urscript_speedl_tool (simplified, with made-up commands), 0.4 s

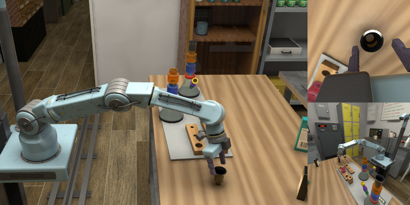R 265 788 945, 26 94 -21, -62 0 -78, 63. Base. Camera 869, 1 50 87, 100 -2 0

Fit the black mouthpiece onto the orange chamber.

speedl(in_tool([0.001, 0.010, 0.053, -0.01, 0.00, 0.01]), a=5)
rq_move(172)
set_base([0.000, 0.000, 0.000])
